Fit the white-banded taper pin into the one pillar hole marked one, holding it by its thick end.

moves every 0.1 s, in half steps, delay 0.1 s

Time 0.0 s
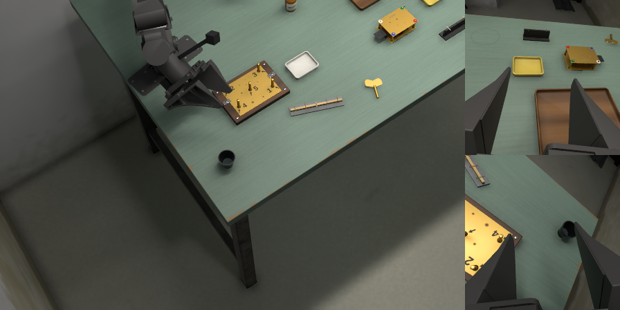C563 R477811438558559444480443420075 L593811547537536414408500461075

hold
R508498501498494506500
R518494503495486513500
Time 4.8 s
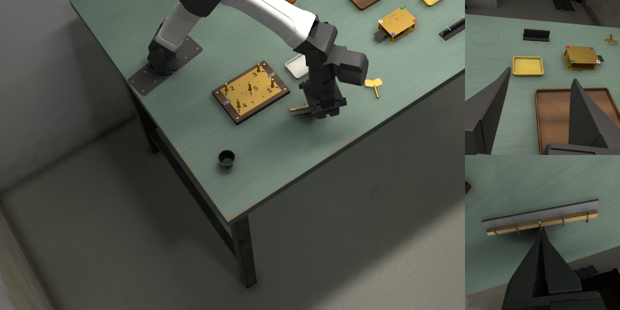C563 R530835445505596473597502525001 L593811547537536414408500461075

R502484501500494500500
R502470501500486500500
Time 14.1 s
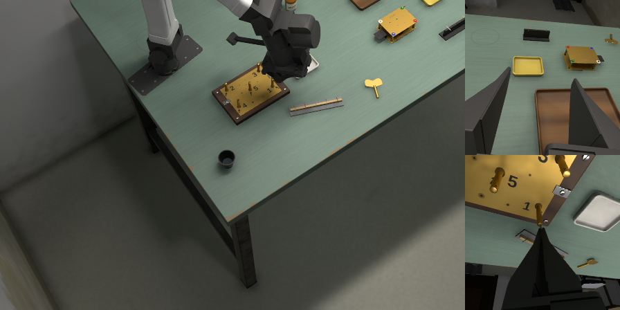C563 R508827459526596487533503594001 L593811547537536414408500461075

R439512526512496530500
R423514533514496535500
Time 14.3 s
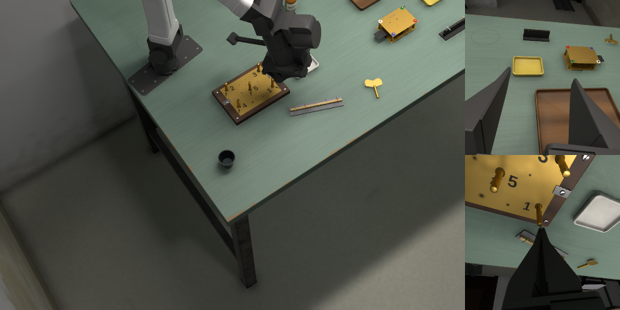C563 R507827459525596488533503594001 L593811548537536414408500461075

R403514536517498545500
R385514542519500552500
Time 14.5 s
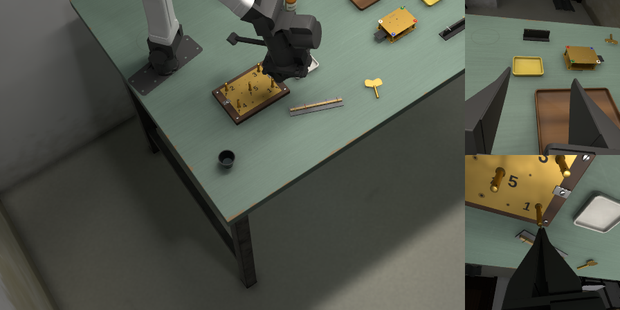C563 R507827460524596489532503595001 L593811547537536414408500461075

R366514547522498560500
R346512555525498569500
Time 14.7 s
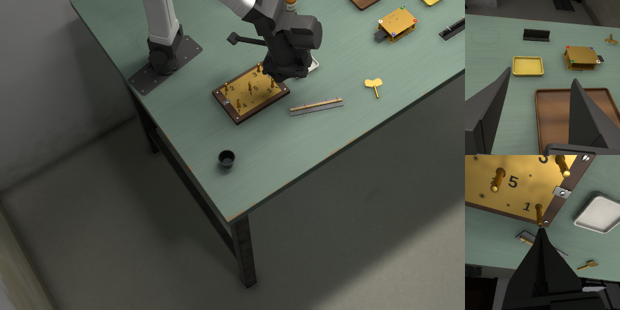C563 R506827460522597489532503595001 L593811547537536414408500461075

R322506563529498582500
R292498568533500594500
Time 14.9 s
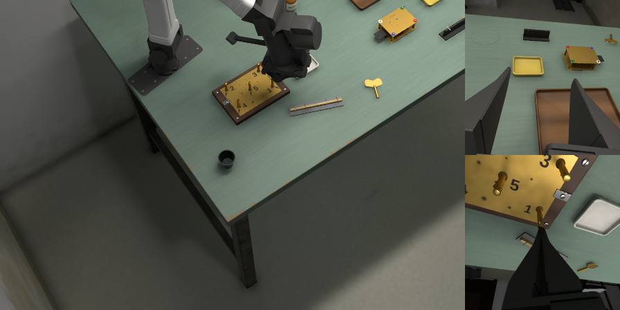C563 R506827460522597490531503595001 L593811548537536415408500461075

R280494572534500601500
R271492577535500605500
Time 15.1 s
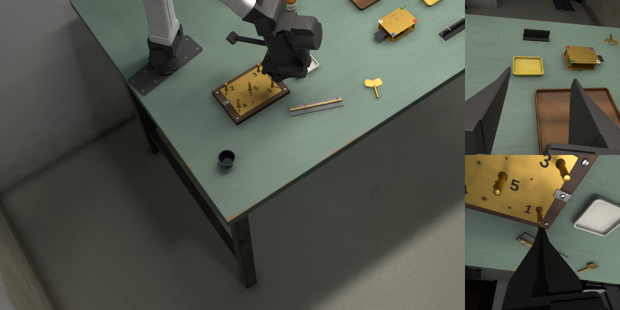C563 R506827460521597490531503595001 L593811547537536414408500461075

R268492576535500603500
hold
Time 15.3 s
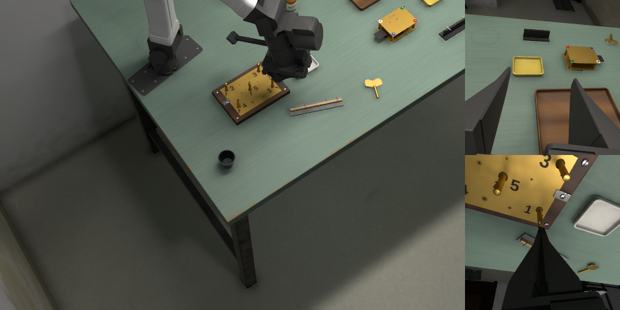C563 R505827460520598491531502595001 L593811548537536415408500461075

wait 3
R253488581536500608500
R239486584538500613500
R236484585537500615500
hold
hold
R243482584536500612500
R258488579535500605500
R273494574533500598500
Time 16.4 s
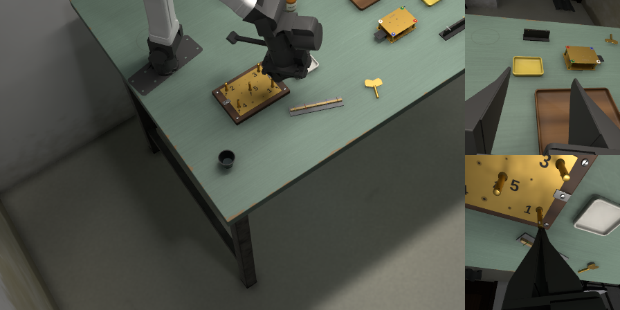C563 R506827460522597490532503595001 L593811548537536415408500461075

R289500569530500591500
R309506564526498583500
R326508558525500574500
R345510552523500564500
R364512547519498557500
R384514539517498550500
R404512534515500540500
R425512529511500532500
R443510521510500523500
R462508515507500515500
R481504510503498508500
R499500504503500499500
R518496498499500491500
R534492496498498484500
R535492492496500483500
R536492495
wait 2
R515496499500498494500
R495502507504498501518
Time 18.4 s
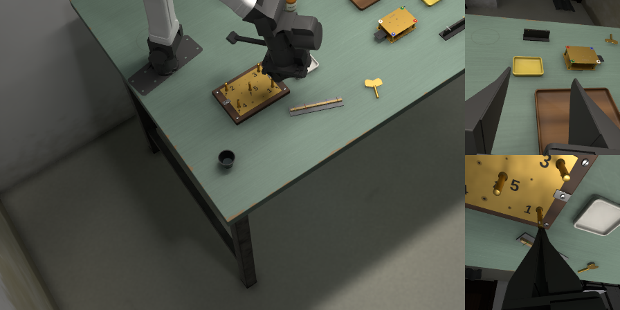C563 R507827459523597489532504595001 L593811547537536414408500461075

R490502509502498505500
R493502508502498505518
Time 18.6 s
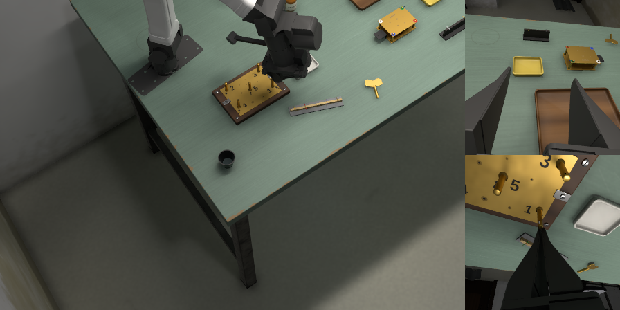C563 R506827460522597490532503595018 L593811548537536414408500461075

R499496502502500501500
R504488500501500498508
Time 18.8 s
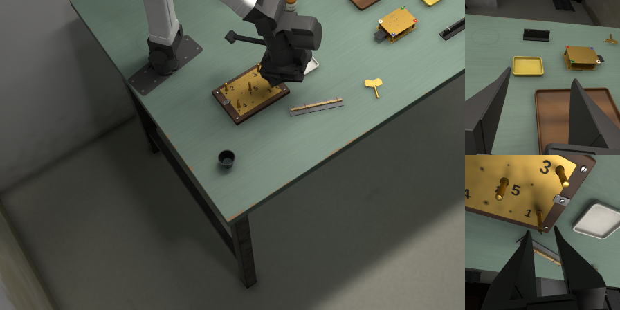C563 R506827460521597490531503595030 L593811547537536414408500461075

R506470502498500493500
R503448503496500488500
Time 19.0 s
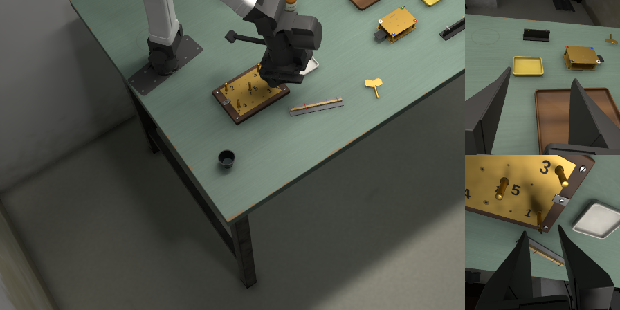C563 R506826460521597490532503595038 L593811548537536415408500461075

R496428500494500483500
R490422503494500483500
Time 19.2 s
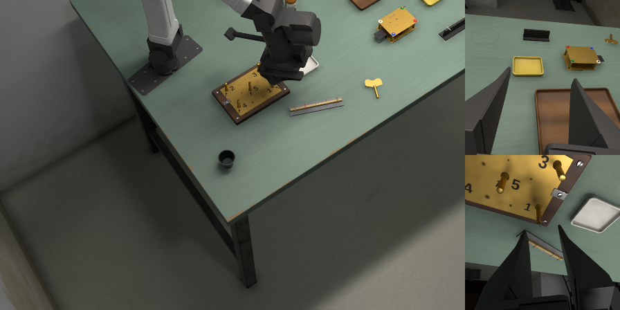C563 R506820460526596488532503595038 L593811547537536414408500461075

R485430505495500485500
R485446507495500490500
